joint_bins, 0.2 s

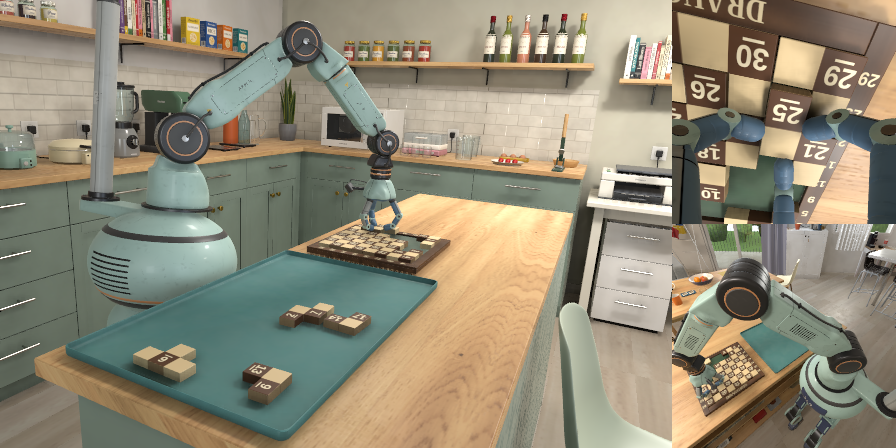R joints 40 40 95 6 40 -26, 398 -346 883, 0 0 -100, 95 -32 0, 36, tips 0 -26 133, 23 13 133, -23 13 133. Torso joints 291. Base. Camera -940 -890 1245, 87 44 -24, 46 -89 5

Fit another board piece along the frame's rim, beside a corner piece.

128 129 128 128 127 128 38 128 128 128 128 128 128 128 128 128 128 128 128 128
